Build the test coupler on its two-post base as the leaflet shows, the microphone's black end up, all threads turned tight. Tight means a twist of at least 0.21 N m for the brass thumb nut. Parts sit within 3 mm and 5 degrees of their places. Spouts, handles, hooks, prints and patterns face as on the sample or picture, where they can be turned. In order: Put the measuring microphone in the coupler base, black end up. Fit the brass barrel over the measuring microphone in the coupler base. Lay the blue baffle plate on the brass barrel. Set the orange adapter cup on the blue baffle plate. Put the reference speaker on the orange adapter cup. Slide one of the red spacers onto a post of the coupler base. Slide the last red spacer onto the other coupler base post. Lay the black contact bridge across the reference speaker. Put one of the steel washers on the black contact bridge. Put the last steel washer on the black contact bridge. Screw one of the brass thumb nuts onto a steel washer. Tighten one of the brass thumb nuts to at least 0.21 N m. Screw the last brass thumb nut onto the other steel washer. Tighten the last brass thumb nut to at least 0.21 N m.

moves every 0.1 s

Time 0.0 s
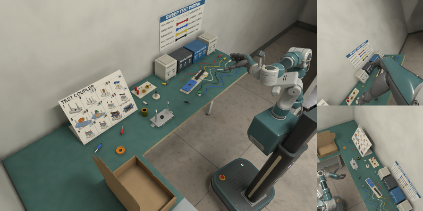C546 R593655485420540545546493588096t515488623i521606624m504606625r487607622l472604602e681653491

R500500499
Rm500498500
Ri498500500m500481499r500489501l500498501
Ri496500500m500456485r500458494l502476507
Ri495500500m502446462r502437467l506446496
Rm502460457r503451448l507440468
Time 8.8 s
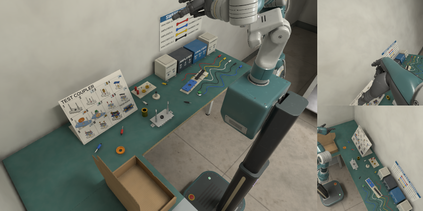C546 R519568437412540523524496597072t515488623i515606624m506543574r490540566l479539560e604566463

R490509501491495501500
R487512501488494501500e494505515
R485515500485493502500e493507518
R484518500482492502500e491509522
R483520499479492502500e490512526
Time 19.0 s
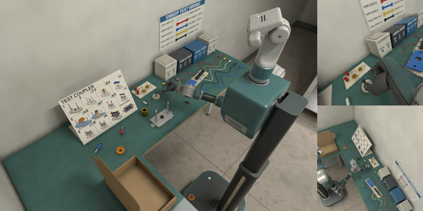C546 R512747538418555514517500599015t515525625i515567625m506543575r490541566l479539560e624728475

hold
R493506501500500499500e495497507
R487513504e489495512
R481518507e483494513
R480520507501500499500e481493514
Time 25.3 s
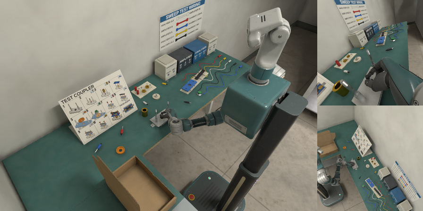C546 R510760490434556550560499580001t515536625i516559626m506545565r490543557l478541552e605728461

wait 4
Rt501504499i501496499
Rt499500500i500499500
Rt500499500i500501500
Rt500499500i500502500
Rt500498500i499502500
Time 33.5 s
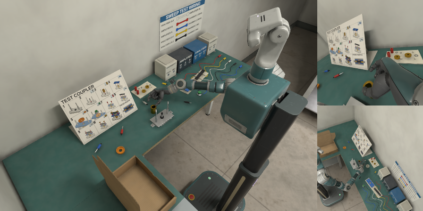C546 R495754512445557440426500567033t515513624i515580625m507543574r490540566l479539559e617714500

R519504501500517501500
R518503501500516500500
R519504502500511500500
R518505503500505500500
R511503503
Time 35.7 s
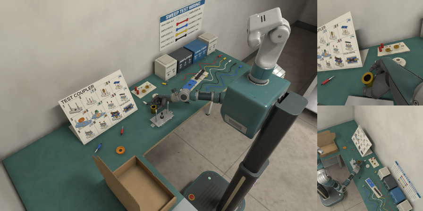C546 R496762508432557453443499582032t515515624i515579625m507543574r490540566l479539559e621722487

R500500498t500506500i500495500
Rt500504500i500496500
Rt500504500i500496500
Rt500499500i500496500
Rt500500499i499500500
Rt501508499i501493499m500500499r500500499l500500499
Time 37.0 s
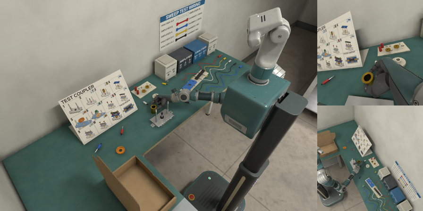C546 R496762508432557453443499582020t515522624i515571625m507543567r490540560l479540554e621722487

Rt501520495m500500497r500501497l500500498e501495509
Re502489520
R500500500m500501498r500501498l500501498e502486525
R500500500500501500500e501485524
Re500486521
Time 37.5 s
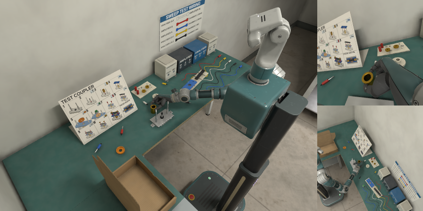C546 R496762508432557454443499582021t515522624i515571625m507544564r490541557l478541551e622718495

Rm500501499r499501499l500501499e499486519
Re498487517
Re498488515
Rr500502500e497489513
Re497489512
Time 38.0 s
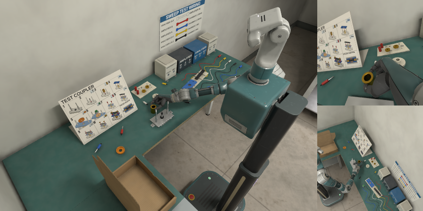C546 R496762508432557454443499582021t515522624i515571625m507545563r490543556l478542551e621712503

Re496489512
Re496489512
Re496489511
R500500499e495489510
Re495489510
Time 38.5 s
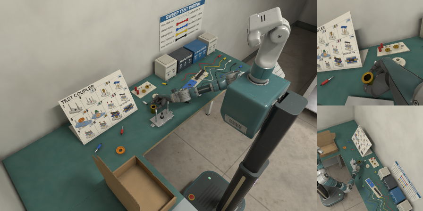C546 R496762508432557453443499582021t515522624i515571625m507545563r490543556l478542551e619706509

R500494499e496487512
R500484499e499483515
R500474498500504501500e502484514
R501470497500510501500e505490509
R502470495500515500500
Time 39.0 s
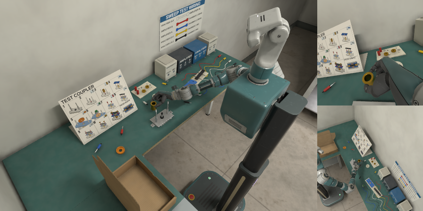C546 R496752508428556460451499587021t513522624i515571625m507545563r490543556l478542551e620700515

R501471496500518500500
R501474495500519500500t505520495
R501476494500519500500
R503477493500519500500e491510490
R504478492501520500500e487510489
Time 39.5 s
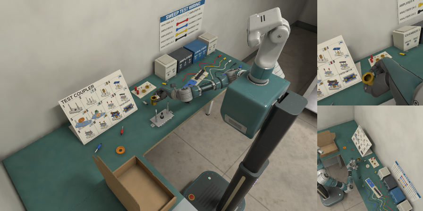C546 R497739506418556487484499599021t515522624i515571625m507545563r490543556l478542551e619703511

R506480489501520500500
R507482486500520500500
R509486484500519500500
R510490482500519500500e481514478
R511492481500520500500
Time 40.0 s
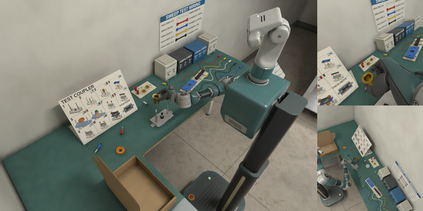C546 R502732500419557517520499598021t515522624i515571625m507545563r490543556l478542551e611711502

R511493480501520500500e480518469
R511495479501520500500
R512497479500520500500
R511502481500520500500
R509511483500519500500
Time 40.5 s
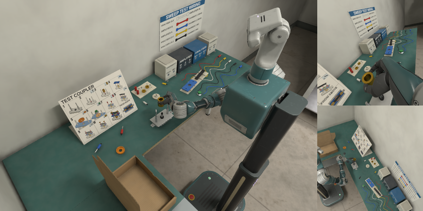C546 R508731492430556544554500584021t515522624i515571625m507545563r490543556l478542551e600719485

R505518487501519500500
R502522491501519500500e481503472
R501523494500515500500e484500480
R501523496500508500500e489498492
R501518498500503499500e494498499
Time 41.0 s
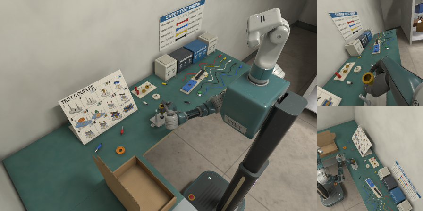C546 R510743489444556561573499569021t515522624i515571625m507545563r490543556l478542551e592720474

R500507499500501500500e497498501
hold
R501499499
R501499499
R501501499
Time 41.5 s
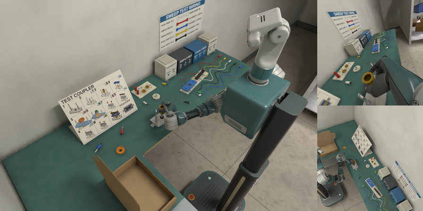C546 R510744489444556561573499568021t515522624i515571625m507545563r490543556l478542551e592720474

R501503500
R501505500
R501505500
R501504499
R500504498
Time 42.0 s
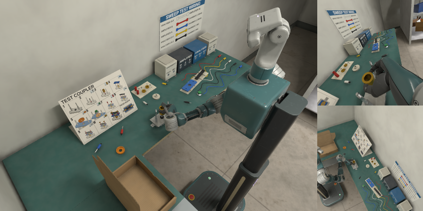C546 R510747490444556561573499568021t515522624i515571625m507545563r490543556l478542551e592720473

R500507498
R500512499
R501515499
R501515499
R501513499
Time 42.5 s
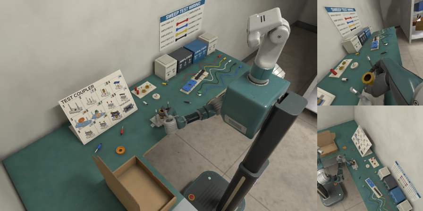C546 R510754490444556561573499568021t515522624i515571625m507545563r490543556l478542551e593721471

R500510499
R500505499
R501502499
hold
hold
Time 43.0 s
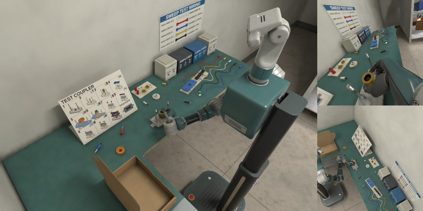C546 R510757490444556561573499568021t515522624i515571625m507545563r490543556l478542551e593722470

hold
R500500499
R500502499
R500503499
hold
R501500499
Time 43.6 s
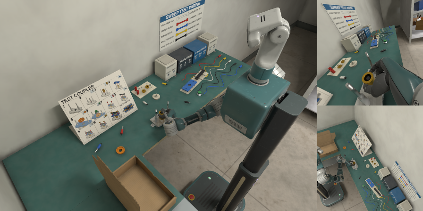C546 R510758490444556561573499568021t515522624i515571625m507545563r490543556l478542551e593722469

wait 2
Rt501515497i502485497
R500500499t500505499i500495499
Rt500499500i500501500
Rt500499500i500501500
Rt500498500i500501500
Rt500498500i500502500
Rt500496500i500503500
Rt500497500m500500501
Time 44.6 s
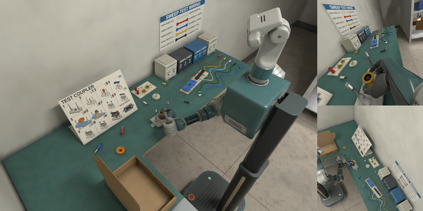C546 R510758490444556561573499568028t515517624i515576625m507545563r490543556l478542551e593722469

Rm500499505r500500503l500499501
Ri500501500m500498507r500498506l501498505
Rm500499508r500496505l500498504
Rr500498505l501498506
Rm500500504r500498503
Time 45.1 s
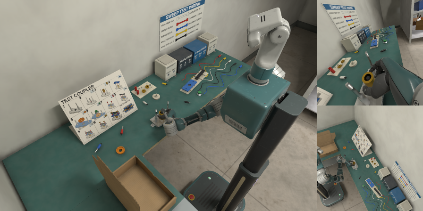C546 R510758490444556561573499568029t515516624i515577625m507544572r490540563l478539557e593722469

Rr500500502l501500504
Rr500500502l500500502
R502499498
R508495492
R515491486499499500500
R524487484497494498500e529511499
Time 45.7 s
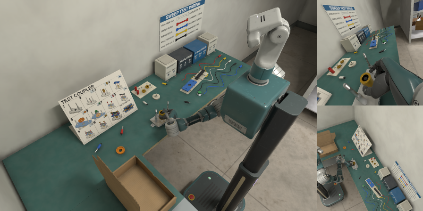C546 R512756487444557560573500569029t515516624i515577625m507543574r490540566l478539560e596723469

R531485489496489495500e544514501
R533488503495485493500e552512507
R529492519495484493500e553506515
R522497529495483493500e547500521
R516501532495483492500e541496522
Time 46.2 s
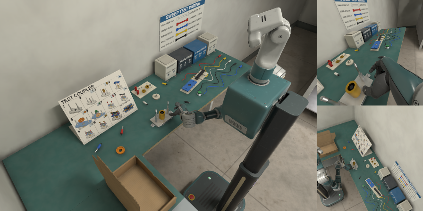C546 R527752490438568539553500585029t515516624i515577625m507543574r490540566l478539560e620727474

R511503533496483491500e533491526
R508503533497483492500e527486532
R506503534498483492500e523482536
R506505534498483491500e521480536
R506505534498483490500
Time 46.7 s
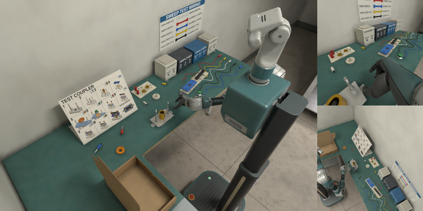C546 R532754508442580515523499597029t515516624i515577625m507543574r490540566l478539560e635720491

R506505535498483490500
R506505536499484491500
R506505536500485492500
R506504532500490494500e509480521
R505503525500495497500e506485514
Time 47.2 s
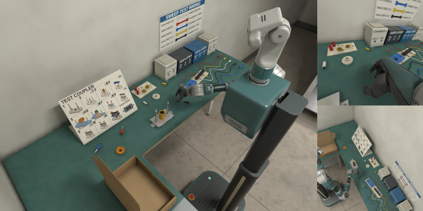C546 R535757526453588499497499600029t515516624i515577625m507543574r490540566l478539560e642708505

R503502513e503493507
hold
hold
hold
Ri500501500
Rt500497501i501505501m499500504
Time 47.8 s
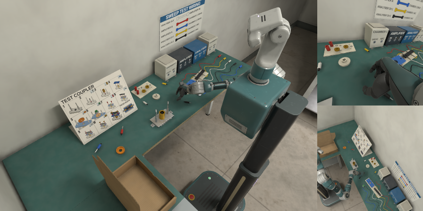C546 R536758530454589499495499600029t515516624i515577625m507543574r490540566l478539560e642707507

Rt500488501i503513501m498505522
Rt500479500i505522500m498527543
Rt500477499i507521499m501552544
Rt501483498i504510499m502552526
Ri504506498m501536506
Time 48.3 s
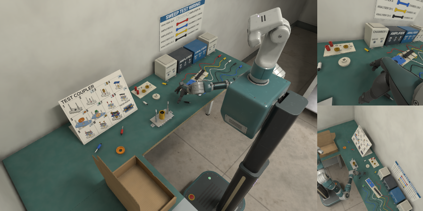C546 R536758530454589499496499600095t515489623i522602626m506595626r490540566l478539560e642707507

Rt500497499i502503499m500517500
hold
hold
hold
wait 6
R506500507t500510502i500496501m500495500
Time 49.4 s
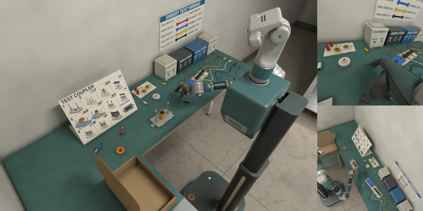C546 R536758530454589499496499600096t515488623i524604625m506606626r490540566l478539560e642707507

R512500516500499499500t500516502i500490501m500490500
R515500523501494496500t500515501i500490500m500489500
R514499524501489494500t500504500i500493499m500489500
R514499523501485492500t500503500i500495499m500496500
R513498521502483491500t500502500m500496500
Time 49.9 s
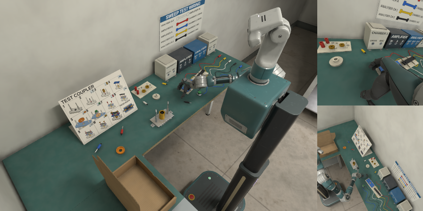C546 R544758541462592494482499598074t515503625i524591626m506592626r490540566l478539560e648699512

R512498519503483491500t500505500i500501500m500499500e506475516
R511499518503483491500t501513499i500497500m500494499r500501498l501501498
R511499518504483491500t500499500i500499500m501500500r500500501l501500500
R511499518504483491500t500496500m500499500r500500501
R511499517505483492500l500500501
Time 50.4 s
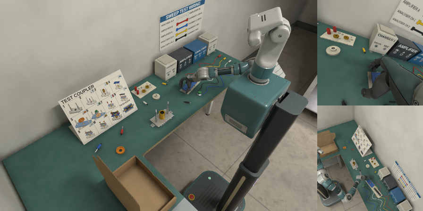C546 R550758551480598490452499588067t515507625i524588626m506590625r490540566l479539559e650688519

R512499518505483492500m500499500
R512499518506483492500
R512499519506483493500
R512500518506484494500
R513499518506485494500
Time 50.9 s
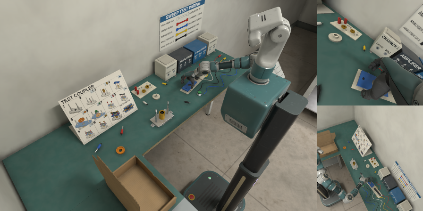C546 R557758562496600497428499569068t515505624i524588626m506589625r490540566l479539560e651680523

R513499518505490496500
R512499517503495498500
R508499509
R503499502
hold
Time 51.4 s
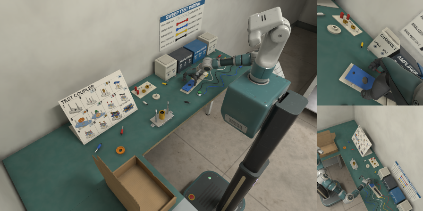C546 R562758569500600501421499562068t515505624i524588626m506589625r490540566l479539560e652678524

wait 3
R499499498
hold
hold
R500499498
hold
hold
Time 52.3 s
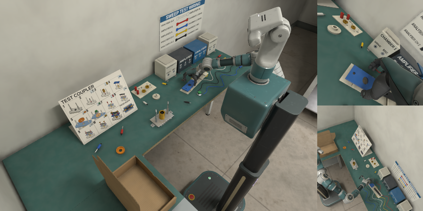C546 R562758569500600501421499562068t515505624i524588626m506589625r490540566l479539560e651678524

R500506499500499500500
R500512499
R499515499e494504500
R499513499500500501500
R500510499
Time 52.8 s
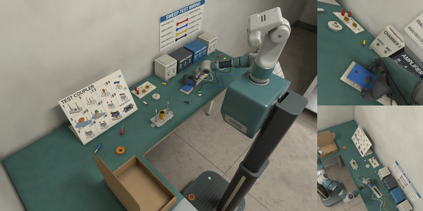C546 R562765569499600501421499561068t515505624i524588626m506589625r490540566l479539560e649680524

R501509498
R500505498
hold
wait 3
Rt500502500i500498500m500497500
Rt500505500i500496500m500495500
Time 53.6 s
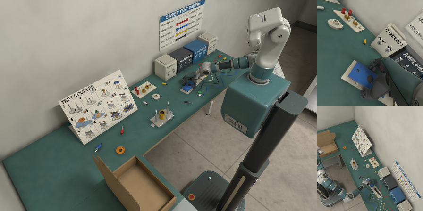C546 R562767569499600501421499561066t515506624i524587625m506587625r490540566l479539560e649681523

Ri500496500m500495500
Rt500504500i500495500m500495500
Rt500504500i500495500m500495500
Rt500504500i500495500m500495500
Rt500504500i500495500m500495500
Rt500499500i501500500m500499500
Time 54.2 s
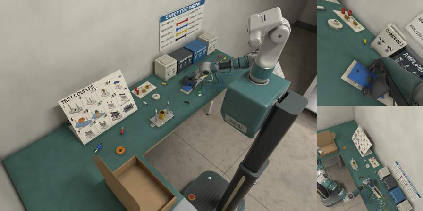C546 R562767569499600501421499561053t515511625i524580626m506580626r490540566l479539560e649681523

Rt500512499i500495500m500495499r500500499l500500499
Rt501525496i499490499m500489497r500500497l500500497
Rt502533493i498485498m499485496
Ri498485497r500500497l501500497
Rt503532492i499482497m499482495r500500497
Rm500482495l501501498
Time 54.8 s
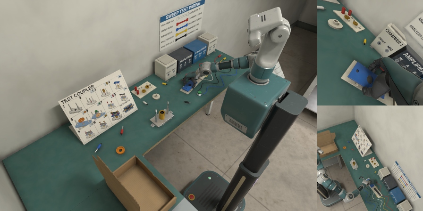C546 R562767569499600501421499561050t515514624i524579626m506579625r490540561l479539556e649681523

Rr500500497l500501498
R499498498
R498490496t502533492i498483497r500501497l500500498
R496480493
R490473483r500501498l500501498
